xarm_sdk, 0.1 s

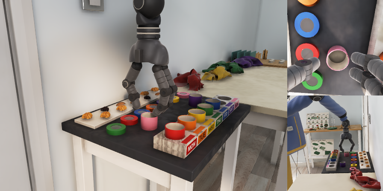R 635 186 68, 0 0 -100, -92 -39 0, 54, tips 0 -39 177, 15 37 178, -15 38 178. Camera 122 525 274, 81 -51 -28, -53 -85 1
arm.set_servo_cartesian([635.1, 185.6, 68.1, 180.0, 0.1, -66.9])
arm.set_gripper_position(301)
arm.move_thumb(0.0, -38.8, 176.6)
arm.move_index(15.2, 37.5, 178.0)
arm.move_middle(-15.2, 37.7, 178.0)

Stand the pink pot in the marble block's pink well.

arm.set_servo_cartesian([633.3, 184.5, 62.2, 180.0, 0.1, -66.9])
arm.set_gripper_position(303)
arm.move_thumb(0.0, -38.1, 176.5)
arm.move_index(15.2, 37.2, 177.9)
arm.move_middle(-15.2, 37.8, 178.0)
